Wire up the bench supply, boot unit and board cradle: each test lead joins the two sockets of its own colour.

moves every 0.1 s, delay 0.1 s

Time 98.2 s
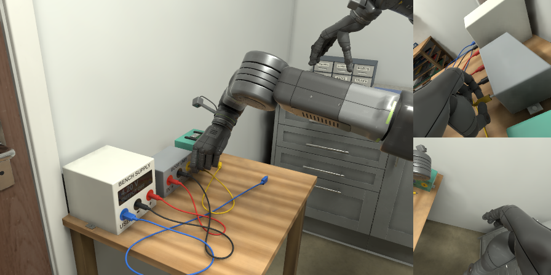C523 R590549502500600500434500575096t515488623i521606624m504606625r487607622l472604602e670517528 L499617465483598491545516588000t518464605i519444607m506455563r490457556l478458551e530542422

hold
hold
hold
L501499500
Lt503482490i504518487
L502499500
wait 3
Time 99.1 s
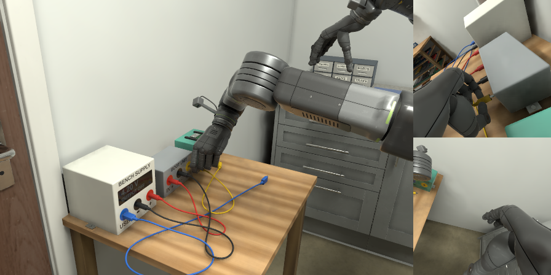C523 R590549502500600500434500575096t515488623i521606624m504606625r487607622l472604602e670517528 L499617466483598491545516588000t518464605i519444607m506455563r490457556l478458551e530542422

L499498500
L497498500
L496498501
L496499501
L497499502
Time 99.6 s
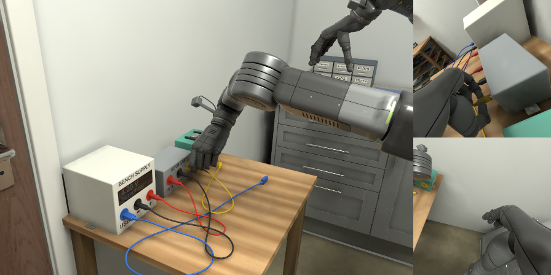C523 R590549502500600500434500575096t515488623i521606624m504606625r487607622l472604602e670517528 L498617466483598491545516588000t518464605i519444607m506455563r490457556l478458551e530542423

L497499502
L497499502
L496499502
hold
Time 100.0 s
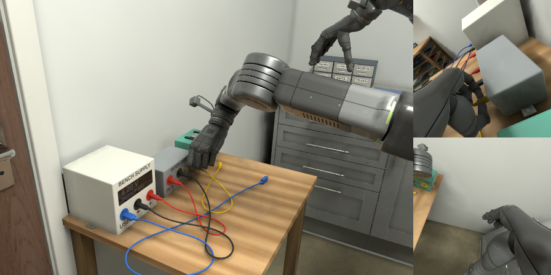C523 R591549502500600500434500575096t515488623i521606624m504606625r487607622l472604602e670517528 L497617467483598491545516588000t517464605i519444607m506455563r490457556l478458551e530543423

hold
hold
L497499503t505477485i506523481
L495499504t505475484i506524479
